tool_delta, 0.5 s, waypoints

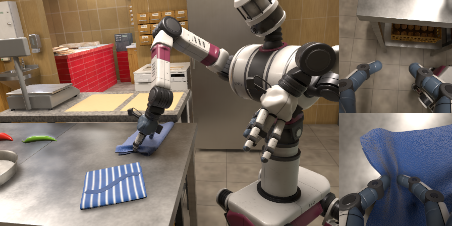R -166 465 986, -48 86 15, 28 0 96, 7, tips 0 -16 145, 23 103 129, 0 9 147, -23 98 133. L 180 295 630, -56 82 12, 20 0 98, 39, tips 0 29 145, 23 -103 129, 0 -28 147, -23 -102 129. Camera 446, -3 32 95, 100 8 0

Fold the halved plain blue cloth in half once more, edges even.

R527485455495499497493t500518492i500487510m500475487r500492507 L500500500500500500499t500500500i500501500m500500500r500500500
